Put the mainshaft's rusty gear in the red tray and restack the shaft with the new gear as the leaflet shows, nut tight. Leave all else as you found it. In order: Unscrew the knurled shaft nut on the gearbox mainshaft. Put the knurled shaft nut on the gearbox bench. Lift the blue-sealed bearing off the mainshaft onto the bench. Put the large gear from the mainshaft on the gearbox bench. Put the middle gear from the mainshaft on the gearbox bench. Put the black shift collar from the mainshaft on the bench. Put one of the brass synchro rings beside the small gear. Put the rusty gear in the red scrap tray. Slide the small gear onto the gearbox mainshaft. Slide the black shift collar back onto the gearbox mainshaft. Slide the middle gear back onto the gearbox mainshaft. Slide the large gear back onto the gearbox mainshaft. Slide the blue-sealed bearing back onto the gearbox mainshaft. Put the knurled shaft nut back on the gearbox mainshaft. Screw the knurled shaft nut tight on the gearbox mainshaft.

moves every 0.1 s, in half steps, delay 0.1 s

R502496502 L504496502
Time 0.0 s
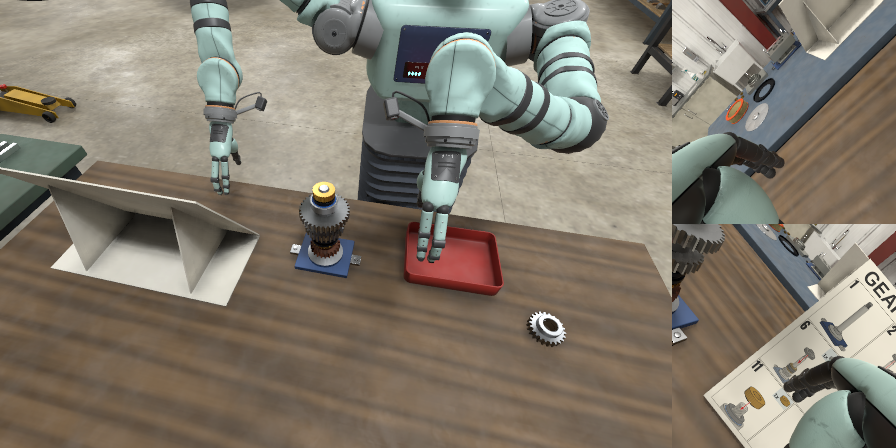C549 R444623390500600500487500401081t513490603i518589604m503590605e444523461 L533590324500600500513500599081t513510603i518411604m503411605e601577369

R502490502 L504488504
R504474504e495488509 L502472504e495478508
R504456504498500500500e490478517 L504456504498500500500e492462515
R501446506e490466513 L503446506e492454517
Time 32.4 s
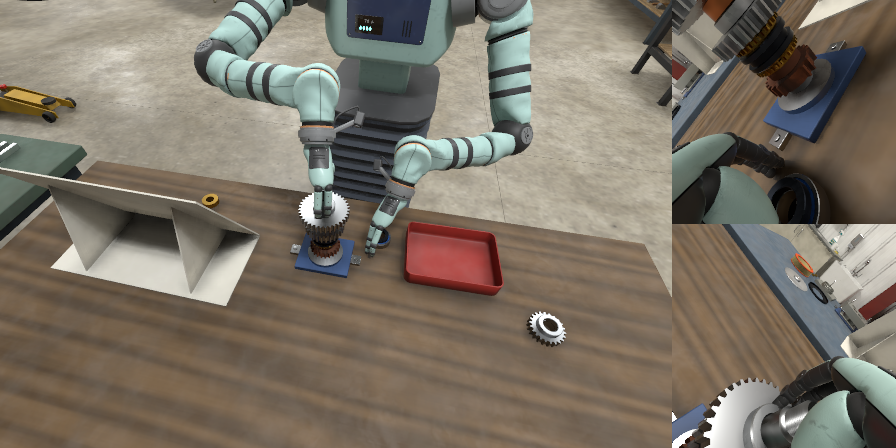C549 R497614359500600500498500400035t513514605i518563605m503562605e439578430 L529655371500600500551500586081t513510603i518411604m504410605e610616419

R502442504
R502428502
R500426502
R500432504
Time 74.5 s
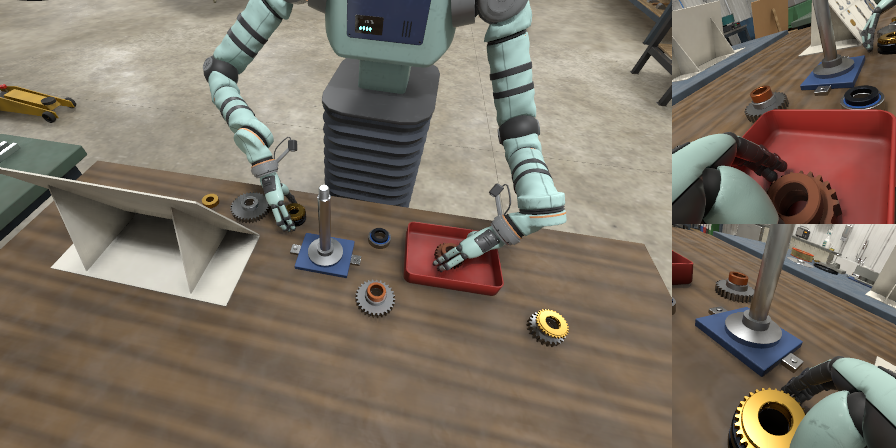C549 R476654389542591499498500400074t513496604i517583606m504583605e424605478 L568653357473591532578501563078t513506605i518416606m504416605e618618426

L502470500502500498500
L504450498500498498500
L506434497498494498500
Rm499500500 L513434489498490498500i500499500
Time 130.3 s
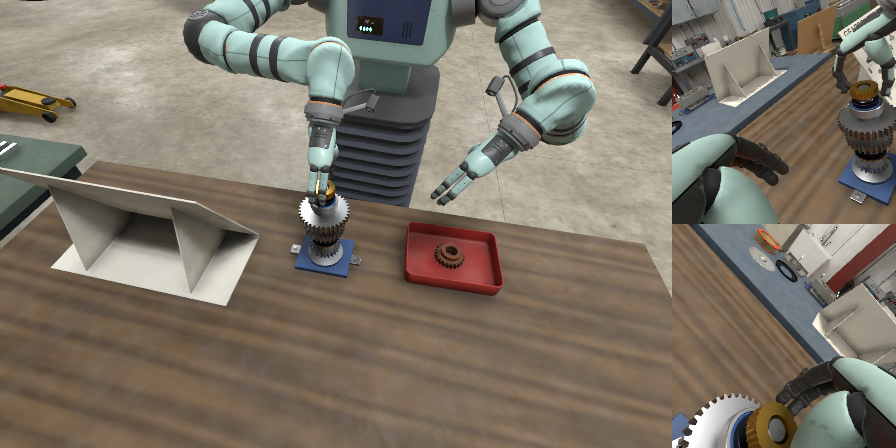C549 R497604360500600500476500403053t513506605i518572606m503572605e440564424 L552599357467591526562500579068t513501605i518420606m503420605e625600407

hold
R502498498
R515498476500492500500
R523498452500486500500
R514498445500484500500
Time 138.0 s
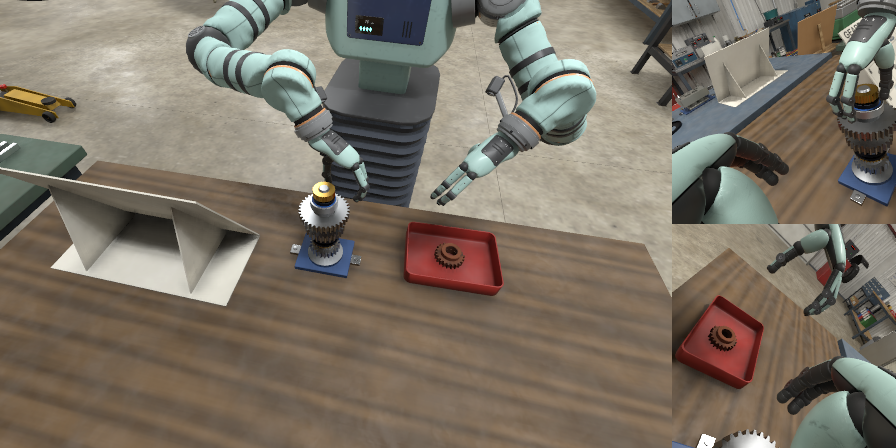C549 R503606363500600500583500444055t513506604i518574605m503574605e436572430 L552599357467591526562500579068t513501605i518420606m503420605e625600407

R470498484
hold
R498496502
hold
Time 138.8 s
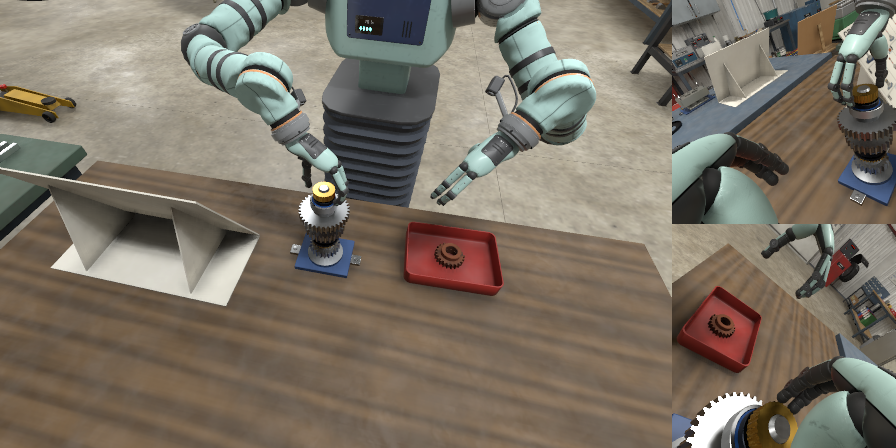C549 R497606360500600500583500444054t513506604i518573605m503573605e435572430 L552599357467591526562500579068t513501605i518420606m503420605e625600407

Rt500512500i500488500m500488500
Rt500511500i500488500m500488500
Rt500510500i500494500m500489500
Rt501513498i499490498m500496499
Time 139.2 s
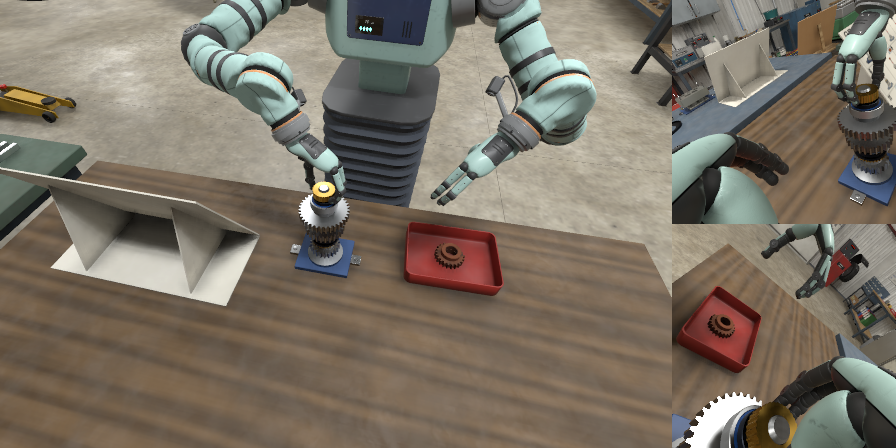C549 R497606360500600500583500444035t512515605i518563606m503562607e435572430 L552599356467591526562500579068t513501605i518420606m503420605e625600407

Rt503529490i499481494m501492496
Rt505541482i499473490m501487494
R500498504500514500500t504539482
R500496502500540500500t504541481i499470489m500483494
R500496502500558500500
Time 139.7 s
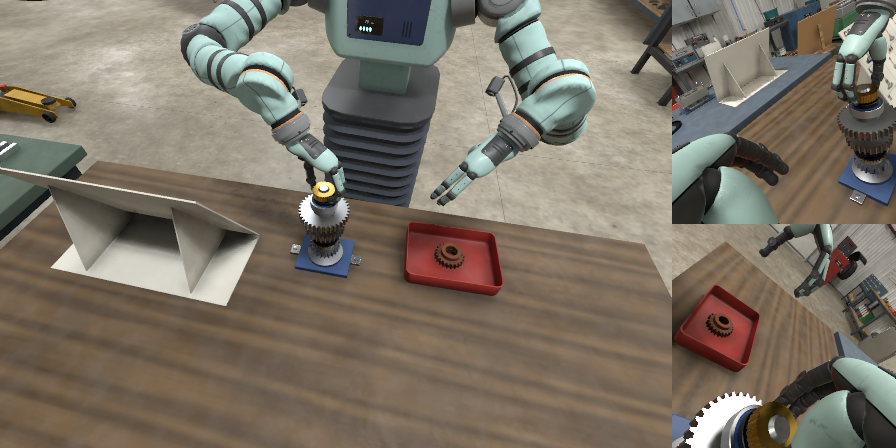C549 R497606360500600501578500437032t511517604i519562605m504563605e434571431 L552599357467591526562500579068t513501605i518420606m503420605e625600407

R500496502498564500500t508540481
R496496500498564500500
R496496500500564500500t514541481
R498498502500492500500
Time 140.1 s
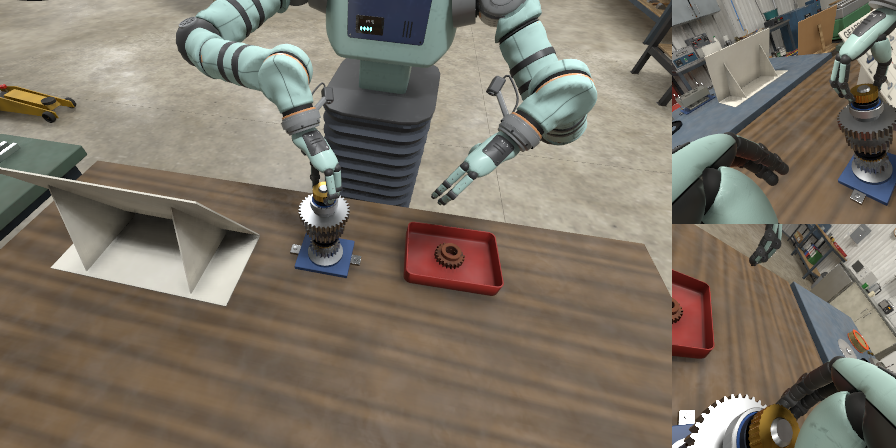C549 R498606360500600500541500409030t504518604i516561605m503561605e433568430 L552599357467591526562500579068t513501605i518420606m503420605e625600407

hold
Rt514541481m501486495
hold
hold
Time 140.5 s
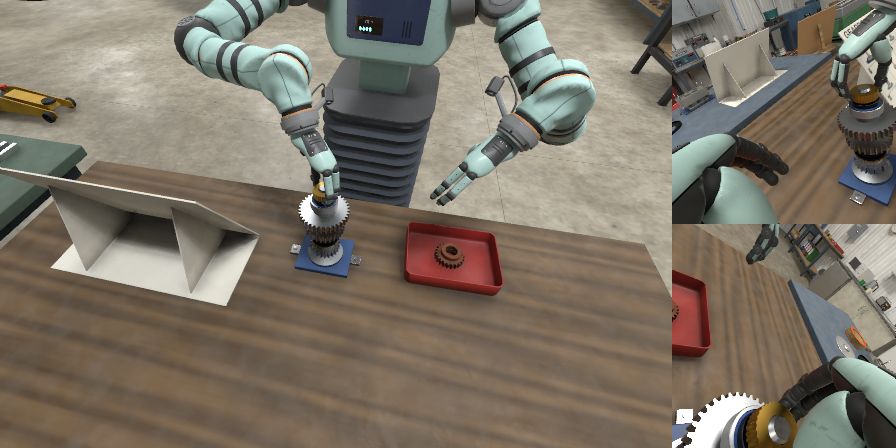C549 R497606360500600500549500413031t509517604i515561605m502560605e432569431 L552599356467591526562500579068t513501605i518420606m503420605e625600407

R502498504500516500500
R500498504500532500500
R500498504498538500500
R500496504498536500500t515541480
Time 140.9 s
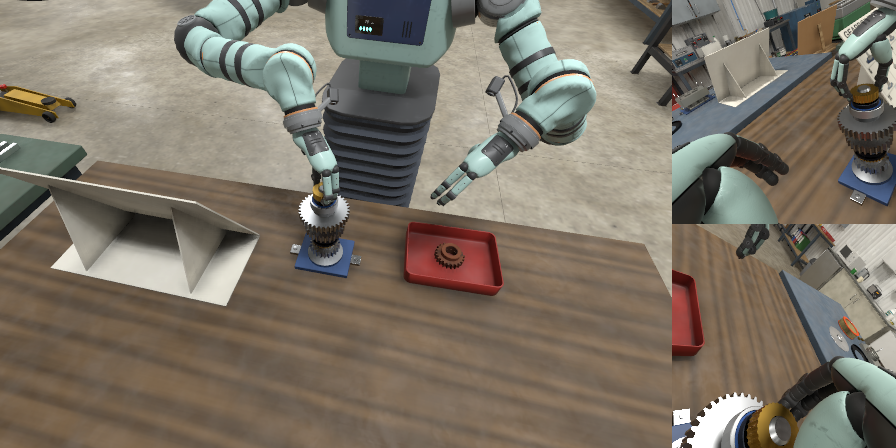C549 R497606360500600500537500407030t506518604i515561605m502560605e433568430 L552599356467591526562500579068t513501605i518420606m503420605e625600407

R500496504500524500500
hold
hold
Rt516532489i501478493m501489496
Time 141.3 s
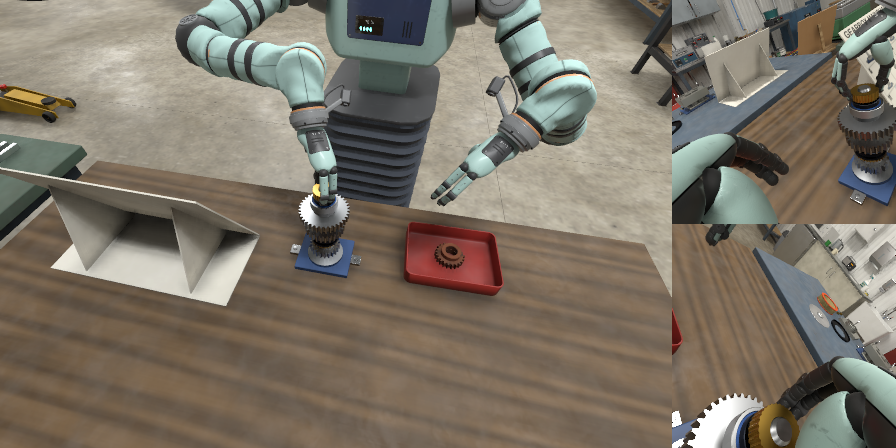C549 R498606360500600500525500403030t504518604i516561605m502561605e434568430 L552599356467591526562500579068t513501605i518420606m503420605e625600407

Rt506512498i500492498m500496499
Rt500499500i499500500m500501500
Rt499498500i498501500m500501500
Rt500498500i499502500m500501500
Rt501498500i499502500m500502500
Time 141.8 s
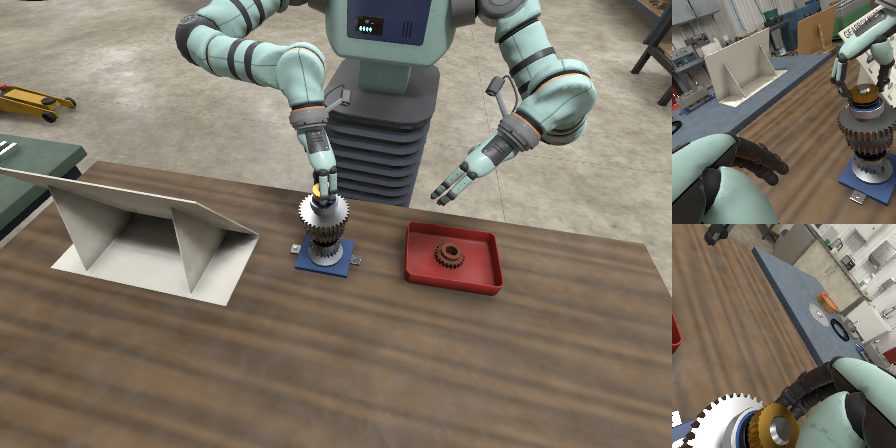C549 R497606360500600500524500403035t503516604i517563606m502563605e434567430 L552599357467591526562500579068t513501605i518420606m503420605e625600407

R498498502t502494500i499505500m500505500
Rt505490500i500511499m501511499
Rt507489501i501513500m501512500
Rt506492501i501507500m501507500
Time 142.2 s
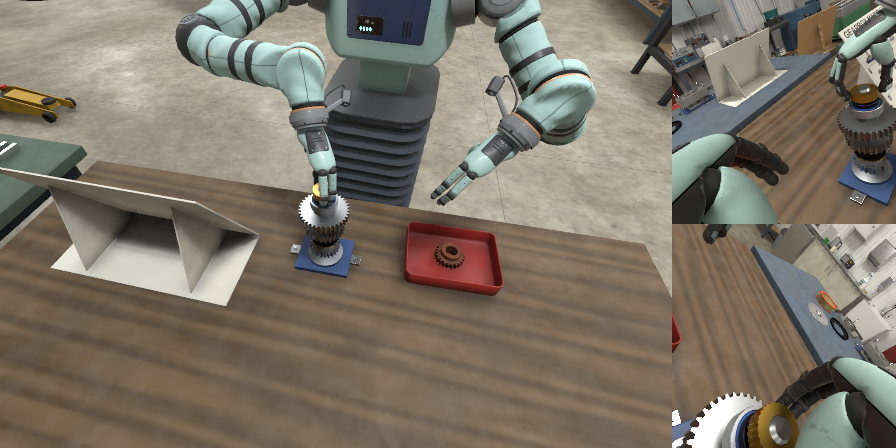C549 R497606360500600500523500403049t506509604i516571605m502571605e434567430 L552599357467591526562500579068t513501605i518420606m503420605e625600407

Rt504496500i501501500
Rt503499500
R500494504
R500480504t501501500
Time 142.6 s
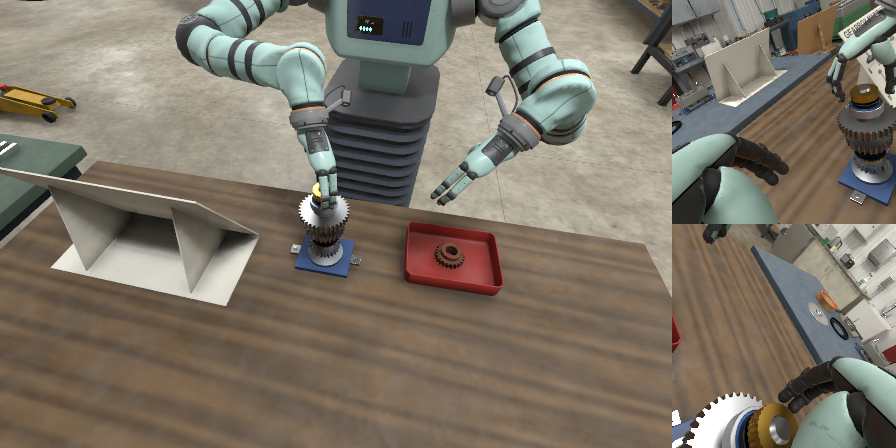C549 R497606360500600500523500403059t512503604i517575605m503575605e434567430 L552599357467591526562500579068t513501605i518420606m503420605e625600407

R498466504
R489460509500500498500
R478462516
R457468525501502492500
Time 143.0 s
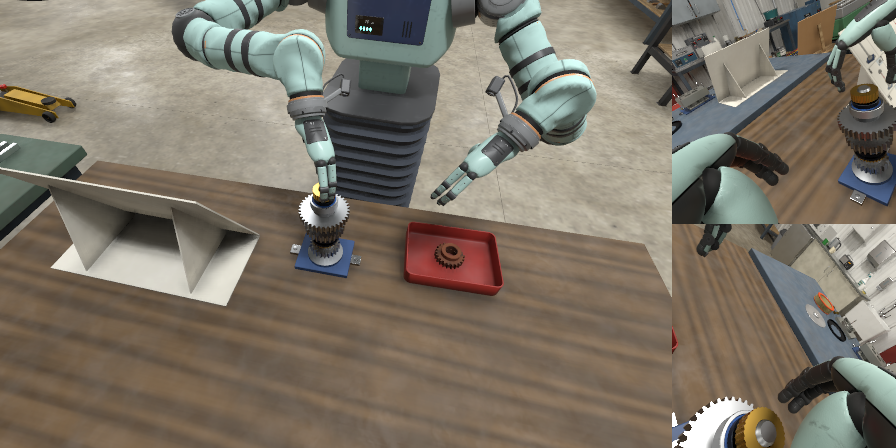C549 R496600361501600500523500403058t512504604i517575605m503575605e431563431 L552599356467591526562500579068t513501605i518420606m503420605e625600407

R436476535504504486500
R421486543504506480500
R412496548505508476500
R410504550505508474500
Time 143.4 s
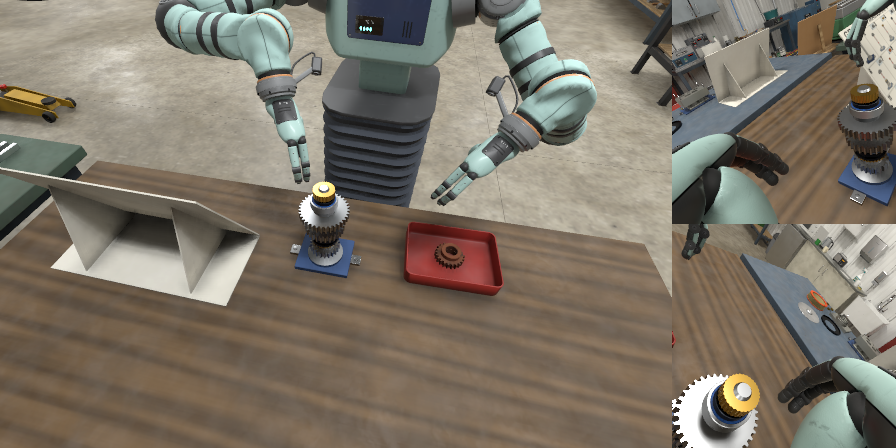C549 R482596368512599501520499402058t512504604i517575605m503575605e417563445 L552599357467591526562500579068t513501605i518420606m503420605e625600407

R410506550505508472500
R410508550505508474500e455510596
R412510548505508476500
R423508544504506480500
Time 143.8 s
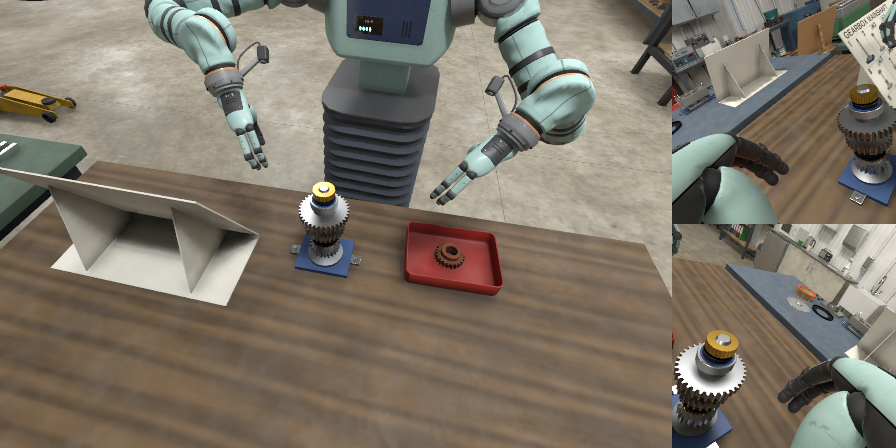C549 R462597379532595503513499401058t512504604i517575605m503575605e407564467 L552599357467591526562500579068t513501605i518420606m503420605e625600407

R433506539504504484500
R453504527503502490500
R470502517503502494500
R487500511
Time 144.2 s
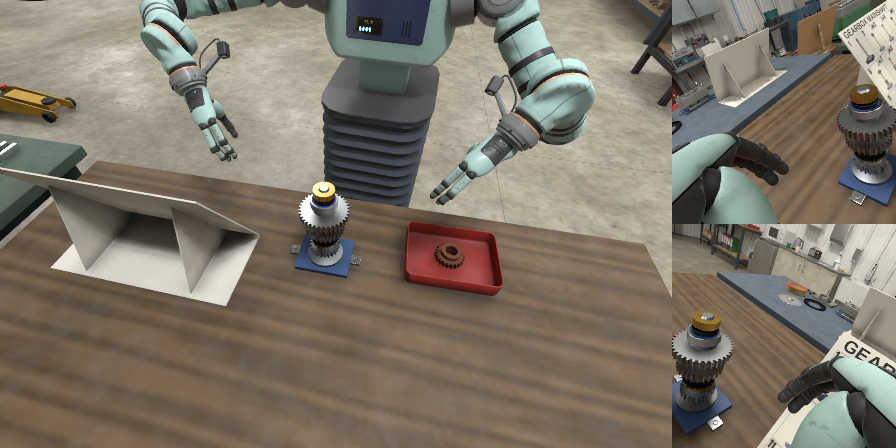C549 R450599386541591504510499401058t512504604i517575605m503575605e404563476 L552599357467591526562500579068t513501605i518420606m503420605e625600407

hold
hold
hold
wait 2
R504496500
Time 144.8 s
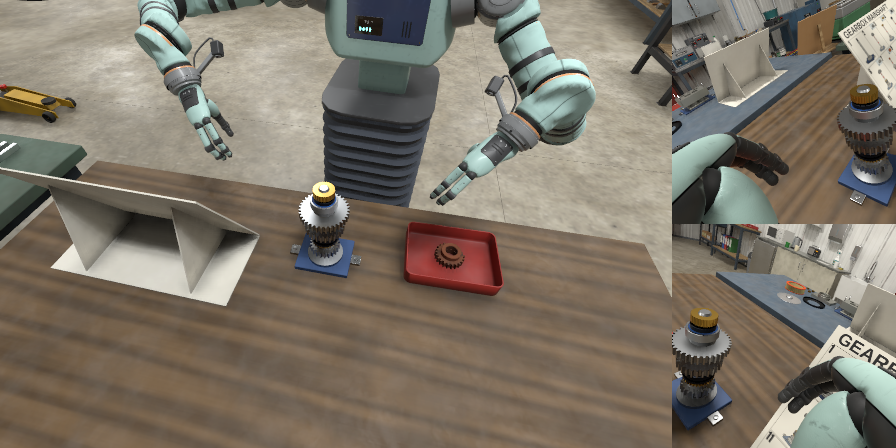C549 R449599387542591504510500400058t512504604i517575605m503575605e404562478 L552599357467591526562500579068t513501605i518420606m503420605e625600407

hold
hold
R502498502
hold
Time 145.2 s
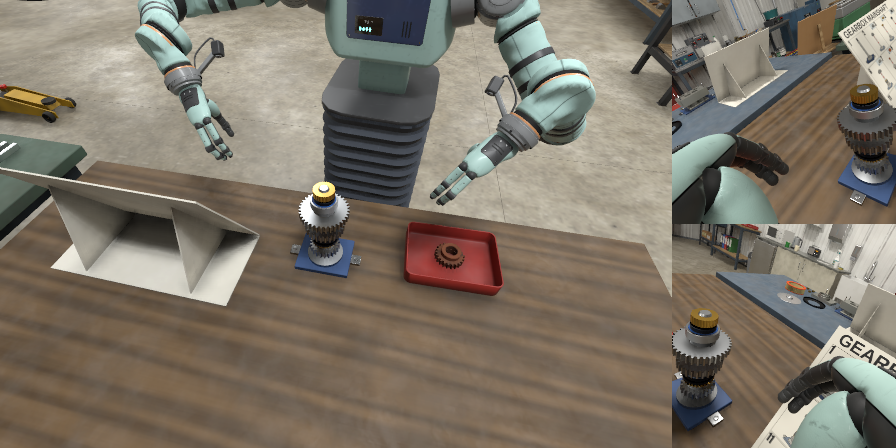C549 R449599387542591504510500400058t512504604i517575605m503575605e404562478 L552599357467591526562500579068t513501605i518420606m503420605e625600407

hold
hold
hold
hold
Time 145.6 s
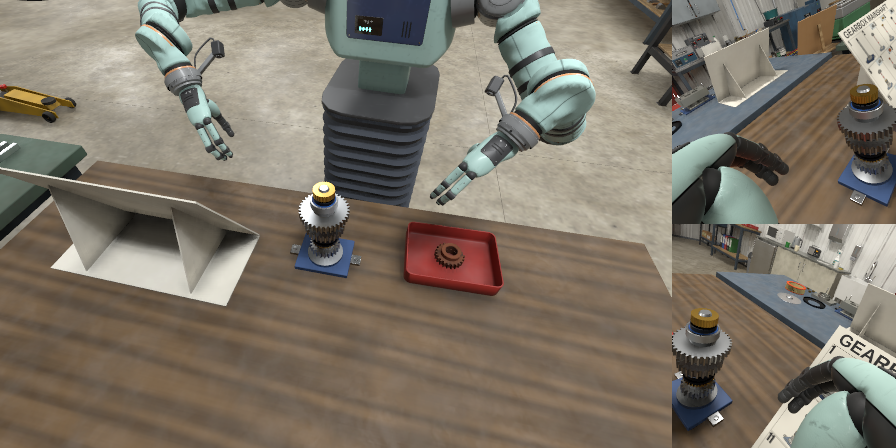C549 R449599387542591504510500400058t512504604i517575605m503575605e404562478 L552599357467591526562500579068t513501605i518420606m503420605e625600407

hold
hold
hold
hold
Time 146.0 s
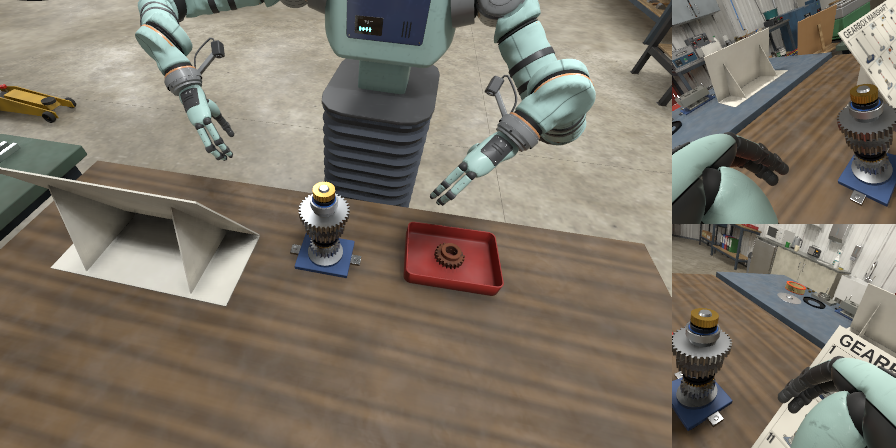C549 R449599387542591504510500400058t512504604i517575605m503575605e404562478 L552599357467591526562500579068t513501605i518420606m503420605e625600407

done
